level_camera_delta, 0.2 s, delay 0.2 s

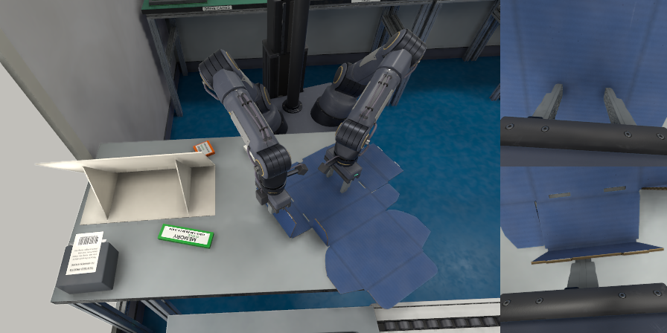R 34 837 454, 1 100 -3, 50 -3 -87, 0. L 248 876 571, 0 100 0, -51 0 86, 60. Base. Camera 891, -3 81 59, 100 4 0

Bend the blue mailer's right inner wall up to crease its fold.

R443504551503484501500 L501512499500500500500 B500500500
